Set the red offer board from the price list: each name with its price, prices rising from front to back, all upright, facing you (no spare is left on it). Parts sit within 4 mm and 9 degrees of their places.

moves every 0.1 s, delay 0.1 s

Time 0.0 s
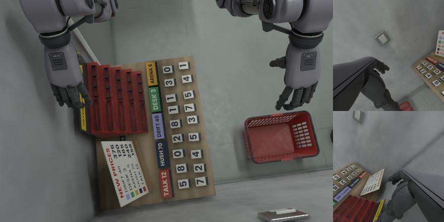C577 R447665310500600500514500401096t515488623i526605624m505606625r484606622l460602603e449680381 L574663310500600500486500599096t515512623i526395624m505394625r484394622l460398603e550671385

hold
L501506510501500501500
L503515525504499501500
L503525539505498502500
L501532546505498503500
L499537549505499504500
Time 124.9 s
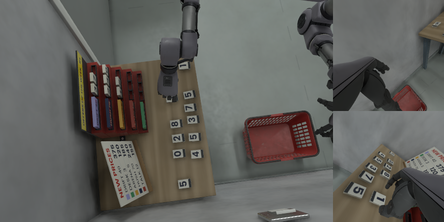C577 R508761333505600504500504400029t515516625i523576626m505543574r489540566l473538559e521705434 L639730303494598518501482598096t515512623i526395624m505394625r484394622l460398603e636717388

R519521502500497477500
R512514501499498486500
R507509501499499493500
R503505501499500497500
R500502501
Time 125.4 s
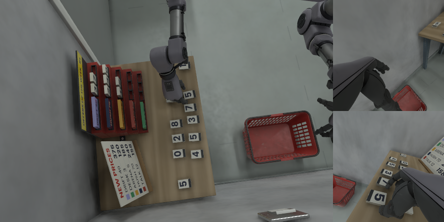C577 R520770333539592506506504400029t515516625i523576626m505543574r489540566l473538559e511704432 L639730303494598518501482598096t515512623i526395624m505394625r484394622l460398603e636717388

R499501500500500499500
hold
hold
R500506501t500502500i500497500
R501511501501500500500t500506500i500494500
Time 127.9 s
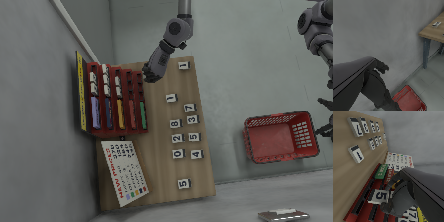C577 R477747349424565491504492400017t516523625i522567626m505545563r488542556l472539552e519691452 L639730303494598518501482598096t515512623i526395624m505394625r484394622l460398603e636717388

R457486507487499531500
R463489505487499526500
R475493503489500519500
R484496502493501512500
R492498501496501506500
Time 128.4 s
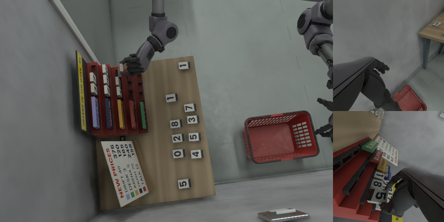C577 R458740352404521481513474404017t515523624i522567626m505545563r488542556l472540551e495685449 L639730303494598518502482598096t515512623i526395624m505394625r484394622l460398603e636717388

R496499501499501503500t503510498i499490497r500501500l500501500
Rt503507499i499494498m500500501r500500501
Rm500500502l500500501
R500500500r500499502
Rt501507499m500499502l500499502
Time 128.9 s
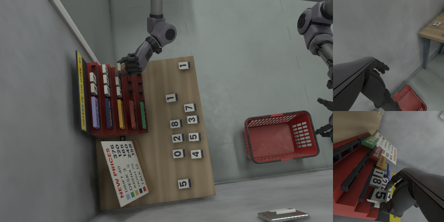C577 R456739352403517482513473405018t517523625i522567625m505545564r488543557l472540552e495686447 L639730303494598518501482598096t515512623i526395624m505394625r484394622l460398603e636717388

hold
R500499499502499495500
R500498499504499490500
R499500500503499492500
R500504500
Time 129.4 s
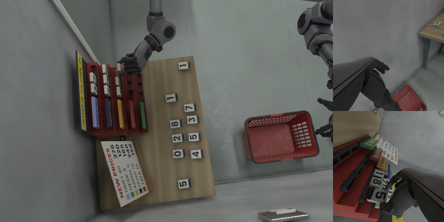C577 R456739352405526482512475404018t517523625i522567625m505544565r488542558l472539553e492684448 L639730303494598518501482598096t515512623i526395624m505394625r484394622l460398603e636717388

R500506501
R500505502501500499500
R498504499504500498500
R497504496507500496500
R497503495508500494500
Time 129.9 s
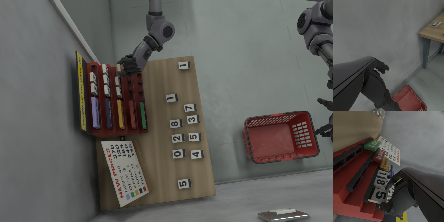C577 R455742352406529482512479403018t517523625i522567625m505544565r488542558l472539553e492683448 L639730303494598518501482598096t515512623i526395624m505394625r484394622l460398603e636717388

R497502497507499493500
R497501498505499493500
R497501499504500494500
hold
R499500499
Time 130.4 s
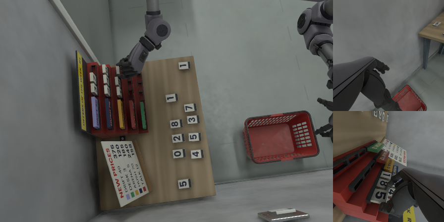C577 R454743350410542485510488401018t517523625i522567625m505544565r488542558l472539553e487680448 L639730303494598518501482598096t515512623i526395624m505394625r484394622l460398603e636717388

hold
R500500500t499507499m500500501r500500501
hold
Rt500505499i500496499
R500501500t501501500i500499500m500500499r500500499
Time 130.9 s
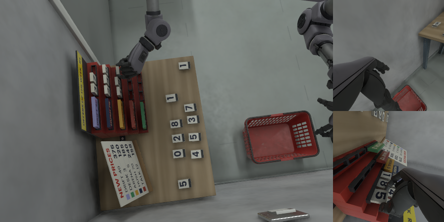C577 R454743350410542486510488401018t515523625i522567625m505544566r488542559l472539553e487680448 L639730303494598518501482598096t515512623i526395624m505394625r484394622l460398603e636717388

Rt501499500i500501500m500500499r500500499
hold
Rt501499500i500501500
R501500500t501499500i500501500
R504499500t501496500i501504500
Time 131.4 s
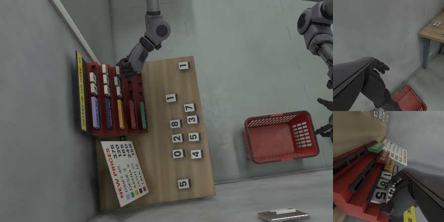C577 R454744350410542486510488401021t516521625i522569626m505544565r488542558l472539553e487680448 L639730303494598518501482598096t515512623i526395624m505394625r484394622l460398603e636717388

R509496501t500494500i501507500m500500503r500499503l500499502
R514497501501500497500t499496500m500500506r500499505l500499504
R521502500504501488500m500500506r500499506l500499504
R527507500506503480500m500500505r500499505l500499504
R530507501507504473500t499500499m500500503
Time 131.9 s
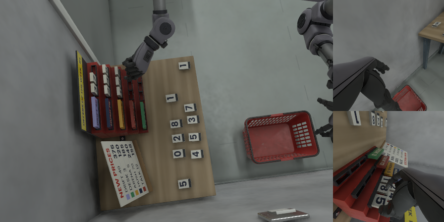C577 R462744351415552489508491401029t516516625i523576626m505544571r489541563l473538557e492681450 L639730303494598518501482598096t515512623i526395624m505394625r484394622l460398603e636717388

R532507504507505468500m500500502
R532509507506504467500t499500500r500500501
R534513509506502467500m500500501
R538516510507500466500
R540518511506499466500
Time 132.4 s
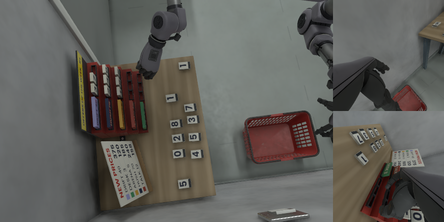C577 R481751354457590502500502400029t515516625i523576626m505544574r489540566l473538559e501682454 L639730303494598518501482598096t515512623i526395624m505394625r484394622l460398603e636717388

R541521513504499465500
R538524514503501465500
R533526516502503465500
R529526517500505466500
R525523518499506471500
